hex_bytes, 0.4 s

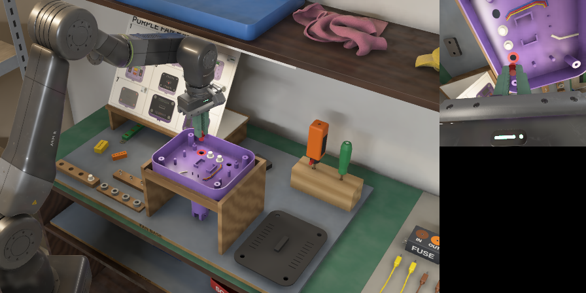R -56 880 1219, 0 100 0, -77 0 -64, 10. Camera 1908, 0 61 79, 100 1 0

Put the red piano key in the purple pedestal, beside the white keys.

80A7FF9A1800800800FF0
